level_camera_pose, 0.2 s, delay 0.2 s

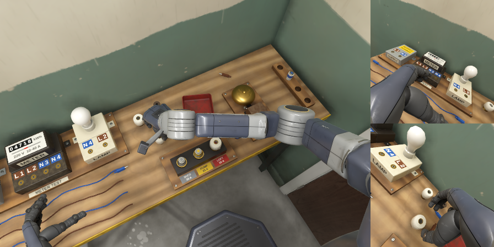R -108 757 337, 0 100 0, -65 0 76, 50, tips 15 14 124, 24 79 125, 6 80 125, -10 40 66, -21 39 60. L -337 683 90, 28 57 77, 94 -1 -34, 96, tips 15 12 123, 21 -106 124, 4 -106 125, -13 -107 122, -28 -104 102. Base. Camera 854, -2 90 43, 100 2 0
R473689334500600500435500576050t500500500i500500500m500500500r500500500l500500500 L416671272528557577594499466096t500500500i500500500m500500500r500500500l500500500 B500500500

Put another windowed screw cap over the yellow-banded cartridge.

R473692334500600500433500575050 L416671272528558577594500466096
